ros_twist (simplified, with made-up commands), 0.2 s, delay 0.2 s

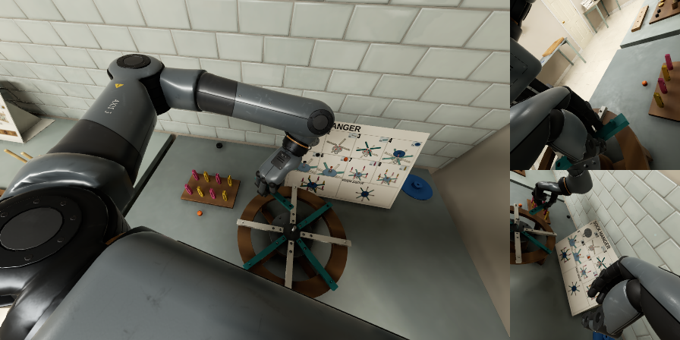R 422 -418 1157, 1 0 -100, 62 78 0, 23, tips 17 27 124, 25 66 125, 6 67 125, -13 40 67. L 374 77 1008, -3 0 -100, 89 -45 -3, 11, tips 16 -33 124, 25 -60 125, 6 -60 125, -13 -42 57. Base. Camera 119 25 1447, 55 20 -81, 35 -94 0

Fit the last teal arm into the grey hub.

right_twist: {linear: {x: 0.000, y: 0.000, z: 0.000}, angular: {x: 0.00, y: 0.00, z: 0.00}}
right_gripper: {position: 0.023}
right_thumb: {thumb_x: 0.000, thumb_y: 0.000, thumb_z: 0.000}
right_index: {index_x: 0.000, index_y: 0.000, index_z: 0.000}
right_middle: {middle_x: 0.000, middle_y: 0.000, middle_z: 0.000}
right_ring: {ring_x: 0.000, ring_y: 0.000, ring_z: 0.000}
left_twist: {linear: {x: -0.006, y: -0.006, z: -0.185}, angular: {x: 0.00, y: -0.01, z: -0.04}}
left_gripper: {position: 0.000}
left_thumb: {thumb_x: 0.000, thumb_y: 0.000, thumb_z: 0.000}
left_index: {index_x: 0.000, index_y: 0.000, index_z: 0.000}
left_middle: {middle_x: 0.000, middle_y: 0.000, middle_z: 0.000}
left_ring: {ring_x: 0.000, ring_y: 0.000, ring_z: 0.000}
cmd_vel: {linear: {x: 0.000, y: 0.000}, angular: {z: 0.00}}
